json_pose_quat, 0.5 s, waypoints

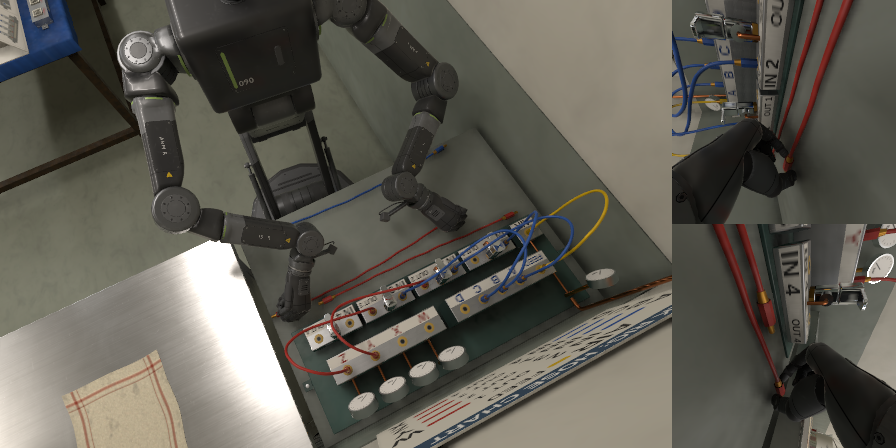R 533 -155 13, 4 -72 -69, 100 6 0, 10, tips 15 29 124, 15 65 126, 6 43 74, -10 40 66, -21 39 60. L 449 377 12, -15 70 -70, -98 -21 0, 10, tips 14 -29 125, 15 -65 125, 6 -44 74, -10 -40 66, -22 -39 60. Base. Camera 775 -21 1076, -37 7 -93, 34 94 -7
{"right": {"position": [0.533, -0.155, 0.013], "rotation": [0.287, 0.629, 0.670, -0.269], "gripper": 0.010, "thumb": [0.015, 0.029, 0.124], "index": [0.015, 0.065, 0.126], "middle": [0.006, 0.043, 0.074], "ring": [-0.010, 0.040, 0.066], "little": [-0.021, 0.039, 0.060]}, "left": {"position": [0.449, 0.377, 0.012], "rotation": [0.246, -0.716, 0.579, 0.303], "gripper": 0.010, "thumb": [0.014, -0.029, 0.125], "index": [0.015, -0.065, 0.125], "middle": [0.006, -0.044, 0.074], "ring": [-0.010, -0.040, 0.066], "little": [-0.022, -0.039, 0.060]}, "base": [0.000, 0.000, 0.000]}

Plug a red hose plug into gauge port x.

{"right": {"position": [0.533, -0.155, 0.011], "rotation": [0.286, 0.629, 0.671, -0.270], "gripper": 0.000, "thumb": [0.015, 0.038, 0.125], "index": [0.016, 0.053, 0.125], "middle": [0.006, 0.044, 0.073], "ring": [-0.010, 0.039, 0.066]}, "left": {"position": [0.448, 0.377, 0.012], "rotation": [0.245, -0.716, 0.579, 0.303], "gripper": 0.000, "thumb": [0.015, -0.038, 0.125], "index": [0.016, -0.057, 0.126], "middle": [0.006, -0.043, 0.074], "little": [-0.021, -0.039, 0.059]}}
